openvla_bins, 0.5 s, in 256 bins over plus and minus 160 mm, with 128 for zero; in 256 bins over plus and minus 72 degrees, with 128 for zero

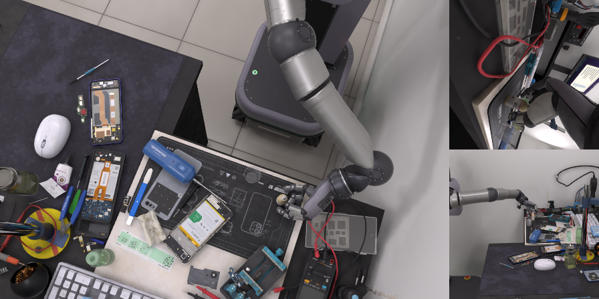R 132 111 869, -77 -11 63, -35 90 -27, 22, tips 13 15 105, 13 64 106, 6 36 60, -8 34 53. Camera 912, -1 -24 -97

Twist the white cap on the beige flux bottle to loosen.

137 126 104 128 128 128 90 128 125 128 127 131 128 128 128 128 128 128 128
